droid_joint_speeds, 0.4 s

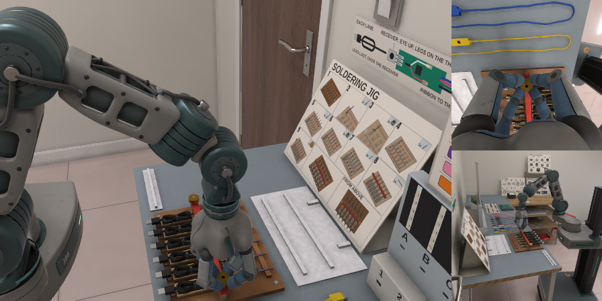R joints 61 -70 17 117 0 46 -135, 477 -92 867, 0 0 -100, -81 59 0, 18, tips 0 -19 156, 19 0 156, 0 18 157, -18 0 157. Torso joints 551. Base. Camera 454 -601 1459, 5 84 -53, 100 -7 -2

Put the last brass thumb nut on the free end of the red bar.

[0.00, 0.00, 0.05, 0.02, 0.00, -0.07, -0.01, 0.98, 0.000, 0.000, 0.000, 0.000, 0.000, 0.000, 0.000, 0.000, 0.000, 0.000, 0.000, 0.000, 0.000, 0.000, 0.000, 0.000]
